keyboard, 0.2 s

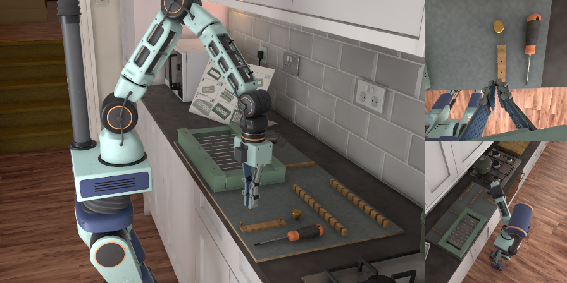R 111 621 1139, 0 100 -1, 54 -1 -84, 7. Base. Camera 712, 0 36 93, 100 -1 0

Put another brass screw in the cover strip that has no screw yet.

> r24 w20 q4 x7
